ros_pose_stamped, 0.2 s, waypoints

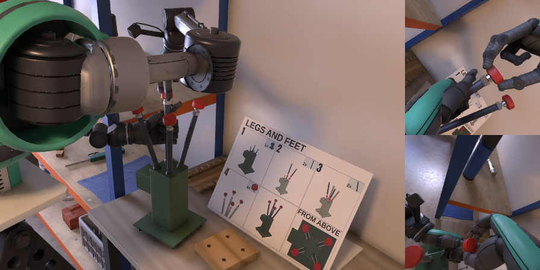R 513 84 391, -15 -15 -98, 55 81 -21, 25, tips 15 27 124, 24 66 125, 6 67 125, -10 41 58, -21 40 53. L 507 18 316, 23 -96 15, -96 -20 19, 0, tips 64 -98 78, 23 -43 56, 5 -45 53, -12 -44 53, -28 -41 60. Base. Camera -284 -741 897, 66 58 -48, 66 -75 1
right_pose: {position: {x: 0.5130, y: 0.0838, z: 0.3913}, orientation: {x: -0.296, y: -0.949, z: 0.096, w: 0.050}}
right_gripper: {position: 0.0246}
right_thumb: {thumb_x: 0.0146, thumb_y: 0.0265, thumb_z: 0.1241}
right_index: {index_x: 0.0238, index_y: 0.0656, index_z: 0.1248}
right_middle: {middle_x: 0.0061, middle_y: 0.0666, middle_z: 0.1246}
right_ring: {ring_x: -0.0095, ring_y: 0.0411, ring_z: 0.0580}
right_little: {little_x: -0.0213, little_y: 0.0403, little_z: 0.0525}
left_pose: {position: {x: 0.5074, y: 0.0181, z: 0.3163}, orientation: {x: 0.546, y: -0.353, z: 0.548, w: 0.526}}
left_gripper: {position: 0.0000}
left_thumb: {thumb_x: 0.0636, thumb_y: -0.0978, thumb_z: 0.0779}
left_index: {index_x: 0.0232, index_y: -0.0434, index_z: 0.0565}
left_middle: {middle_x: 0.0051, middle_y: -0.0447, middle_z: 0.0534}
left_ring: {ring_x: -0.0120, ring_y: -0.0438, ring_z: 0.0530}
left_little: {little_x: -0.0283, little_y: -0.0414, little_z: 0.0605}
base: {forward: 0.0000, left: 0.0000, turn_left: 0.000}

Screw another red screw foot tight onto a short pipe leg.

right_pose: {position: {x: 0.5126, y: 0.0846, z: 0.3923}, orientation: {x: -0.519, y: -0.848, z: 0.101, w: 0.026}}
right_gripper: {position: 0.0102}
right_thumb: {thumb_x: 0.0161, thumb_y: 0.0351, thumb_z: 0.1221}
right_index: {index_x: 0.0229, index_y: 0.0634, index_z: 0.1247}
right_middle: {middle_x: 0.0058, middle_y: 0.0643, middle_z: 0.1243}
right_ring: {ring_x: -0.0100, ring_y: 0.0417, ring_z: 0.0569}
right_little: {little_x: -0.0212, little_y: 0.0407, little_z: 0.0515}
left_pose: {position: {x: 0.5058, y: 0.0176, z: 0.3150}, orientation: {x: 0.554, y: -0.358, z: 0.544, w: 0.519}}
left_thumb: {thumb_x: 0.0648, thumb_y: -0.0951, thumb_z: 0.0799}
left_index: {index_x: 0.0233, index_y: -0.0451, index_z: 0.0561}
left_middle: {middle_x: 0.0051, middle_y: -0.0466, middle_z: 0.0532}
left_ring: {ring_x: -0.0121, ring_y: -0.0450, ring_z: 0.0507}
left_little: {little_x: -0.0283, little_y: -0.0419, little_z: 0.0595}
base: {forward: 0.0000, left: -0.0001, turn_left: 0.000}
